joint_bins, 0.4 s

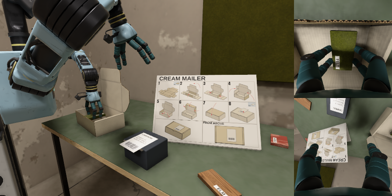R joints 152 65 -110 123 -68 95 121, 393 -238 343, 38 0 -93, -39 91 -16, 112, tips 19 -66 131, 19 66 131, -19 66 131, -19 -66 131. L joints 116 37 -124 135 93 -63 8, 312 109 54, -1 0 -100, -13 99 0, 49, tips 19 33 130, 19 -32 131, -19 -33 131, -19 32 131. Torso joints 614. Base. Camera 74 -805 374, 52 81 -26, 83 -55 -4

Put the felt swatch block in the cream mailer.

128 128 128 128 128 128 128 255 128 128 128 128 128 128 128 128 128 128 128 128 123 124 123 126 119 132 133 78 128 128 128 128 128 128 128 128 128 128 128 128 128 128 128 128
